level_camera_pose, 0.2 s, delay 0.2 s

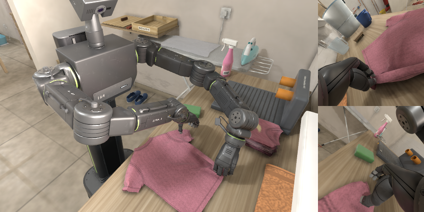R 117 607 618, 3 100 3, 69 -4 72, 53, tips 13 8 104, 18 74 106, 4 74 105, -11 73 103, -23 72 92. L 214 606 408, 5 100 7, 58 -8 81, 0, tips 14 -37 102, 18 -49 106, 3 -44 104, -11 -41 102, -23 -42 92. Base. Camera 647, 0 62 79, 100 0 0
R529652405503600503569496572053t500500500i500500500m500500500r500500500l500500500 L553651352505600507558492581000t500500500i500500500m500500500r500500500l500500500 B500500500

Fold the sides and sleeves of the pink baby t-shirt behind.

R529654404503600503569496572026t500514500i500485500m500486500r500487500l500491500 Lt501485493i499513495m500504498l500499500
